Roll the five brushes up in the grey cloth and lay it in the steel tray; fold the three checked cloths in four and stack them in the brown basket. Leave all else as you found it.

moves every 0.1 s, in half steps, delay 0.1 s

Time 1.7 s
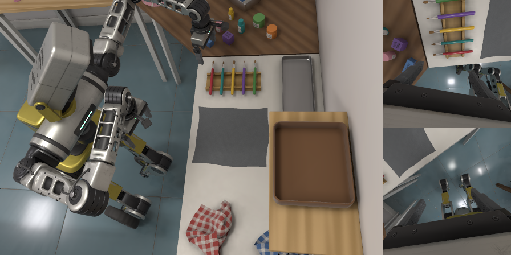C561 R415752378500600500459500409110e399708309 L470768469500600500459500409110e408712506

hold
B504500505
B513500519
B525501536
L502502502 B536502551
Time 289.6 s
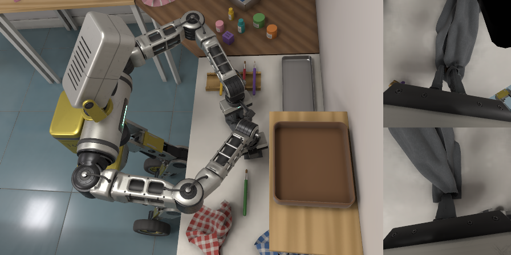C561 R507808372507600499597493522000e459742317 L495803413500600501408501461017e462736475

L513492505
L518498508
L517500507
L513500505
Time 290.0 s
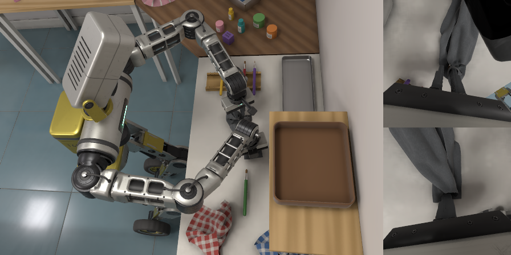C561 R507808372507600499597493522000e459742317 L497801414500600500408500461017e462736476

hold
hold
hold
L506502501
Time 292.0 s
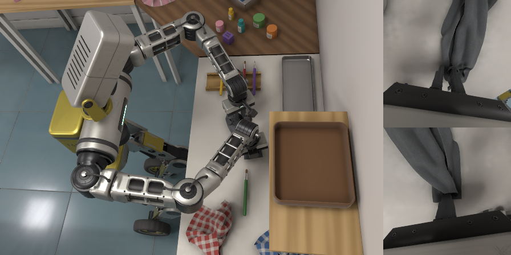C561 R507808372507600499597493522000e459742317 L496805413500600500408501461017e462737475

L489504496
L495504497
L498508499
L500510500
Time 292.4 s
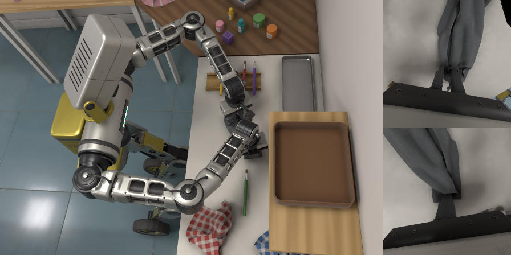C561 R507808372507600499597493522000e459743317 L495805413500600500408501461017e462737475

L503508499
hold
L500506500
R500508500
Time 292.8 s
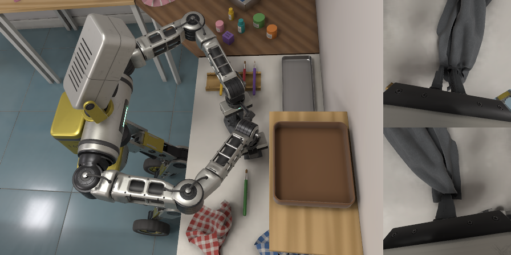C561 R507808372507600499597493522000e459743317 L495806413500600500408500461017e462738475

hold
hold
L502502501
L502496501
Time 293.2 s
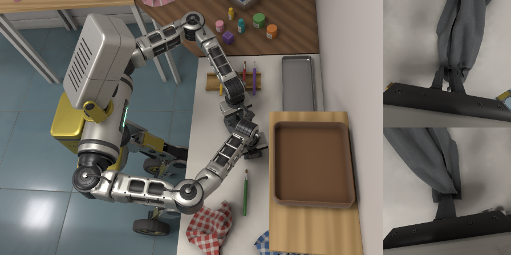C561 R507808372507600499597493522000e459743317 L495806413500600500408500461017e462738475

L502486501
R500506500 L501478498
L501472498500502500500
L499470497500502500515
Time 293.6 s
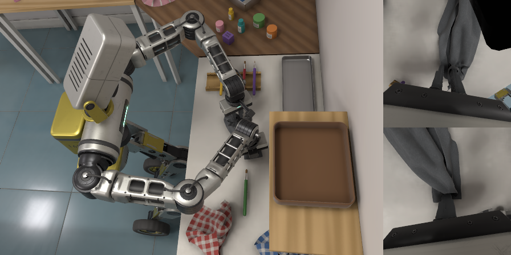C561 R507808372507600499597493522000e459743317 L495803412500600500408500462017e462736475

L496468495
L494466494499500502515
L493468492
L493470492500500500504
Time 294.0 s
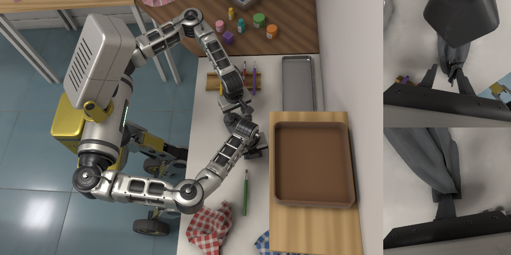C561 R507808372507600499597493522000e459743317 L494794411500600500407500462046e462733476

L495476493
L498486496
hold
hold
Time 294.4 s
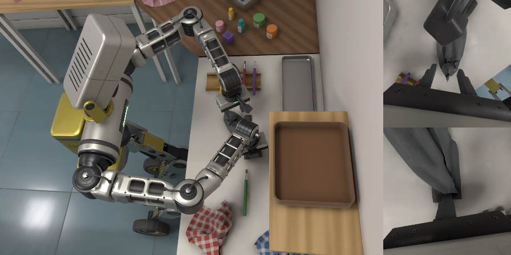C561 R507808372507600499597493522000e459743317 L493791410500600500407500462050e462731475

L500500500
hold
R500500500
R501498498
R499496497
R499486495
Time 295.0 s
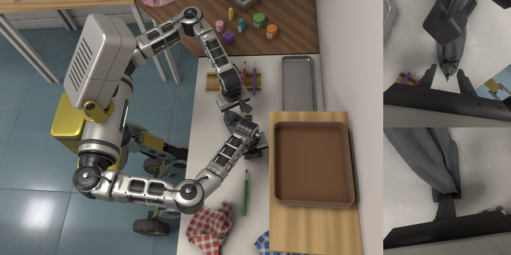C561 R508808372507600499597493522000e459743317 L493791410500600500407500462050e462731475

R500476496500500500509
R502470497499500497500
R503468499499500495525
R502466504499500490500
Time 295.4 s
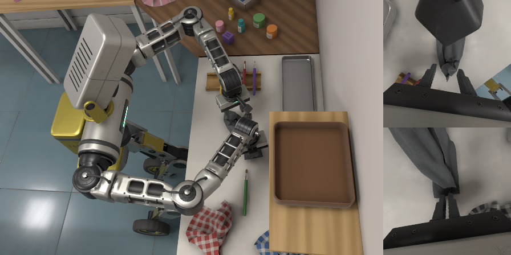C561 R508802371509600499597491522033e459740315 L493791410500600500407500462050e462731475

R503468506500500488507
R506476506499500490500
R504484505500500493500
hold
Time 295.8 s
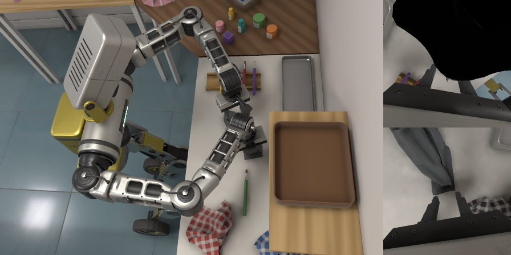C561 R509796372516599498596485522040e459738314 L493791410500600500407500462050e462731475

hold
R500500500
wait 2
R496500495500502500500 L497502505500502500500
R492498490500504500500 L494502510500506500493
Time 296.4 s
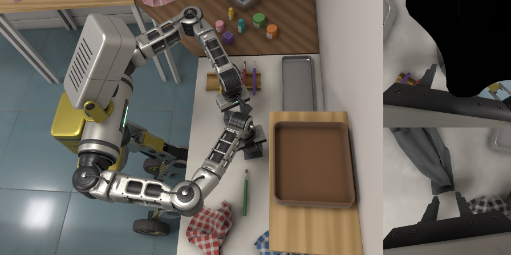C561 R508796373517599499596484522040e459737314 L493791410500600500407500462050e462731475

R484494484500506500500 L486504520500510500500
R476490477500508500496 L479506527500512500490
R468488467503510499500 L475508534502516501500
R463486460503512499500e483486446 L473512538502520501495
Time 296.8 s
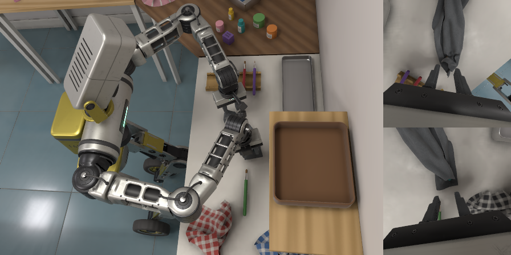C561 R504794369517598498597483517036e458736309 L489792415500600500405500470035e459732480

R459486455502514501500 L477516535500518500500
R458484457502514501497 L480520530500514500500
R456484456502514501500 L486526520500508500500
R456486456502516501500 L491528511500506500500
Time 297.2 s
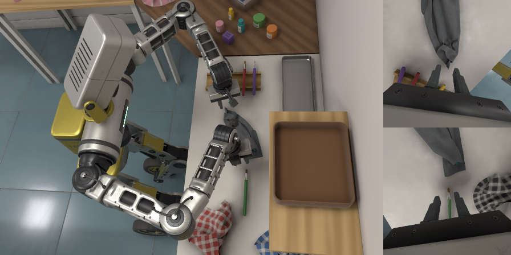C561 R495791359518598498598483506033e453734297 L485796422500600500402500482030e454734487

R458486457502516501500 L496530507
R461486459502514501497 L498530503
R467488465502510501500 L499526502
R472490472502508501500 L499522502
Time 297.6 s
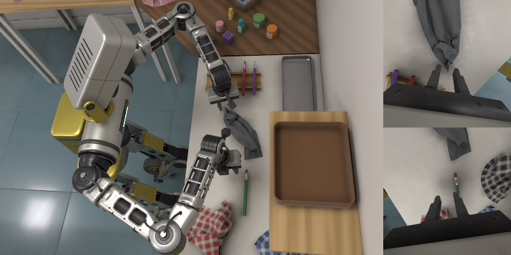C561 R486788350517598498598483495030e447733287 L484802423500600500401500484030e453736488

R482494480502506501500 L499514502
R488496488500504500500 L500508500
R494498494500502500500
L500502500
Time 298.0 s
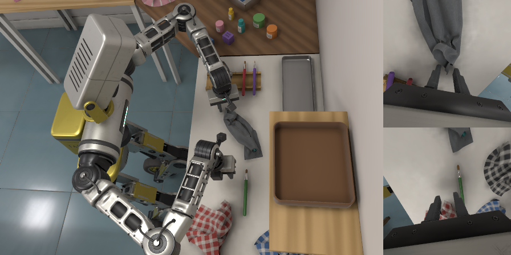C561 R483786346517598498598483491030e443732282 L484805424500600500401500484030e453738488

hold
hold
L500500500500500500490
hold
hold
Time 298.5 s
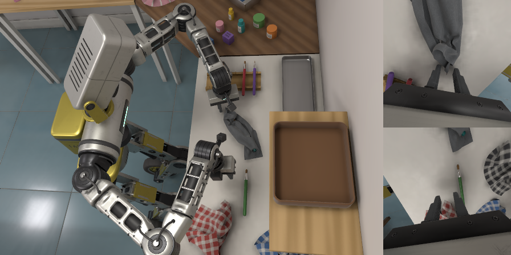C561 R483786346517598498598483491030e443732281 L484805424500600500401500484024e453738488

hold
L500500500500500500490
hold
L500500500500500500495
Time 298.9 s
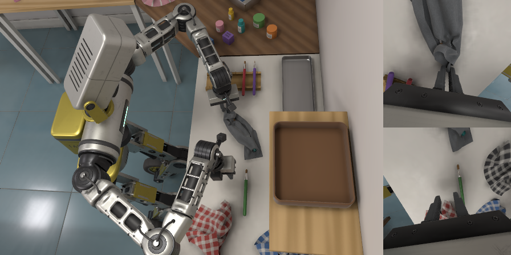C561 R483786346517598498598483491030e443732281 L484805424500600500401500484010e453738488

L500500500500500500495
hold
hold
hold
hold
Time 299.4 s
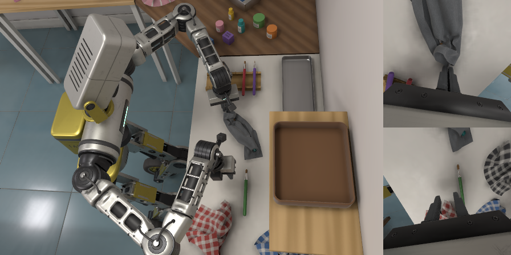C561 R483786346517598498598483491030e443732281 L484805424500600500401500484002e453738488

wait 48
L500496500
L501492498
L501486498
L501482498
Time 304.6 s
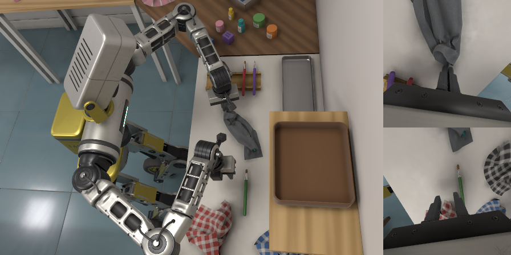C561 R483786346517598498598483491030e443732281 L484803423500600500401500484002e453737488

L501474498e503480499
L499470497e503478499
L500466496
L502466497
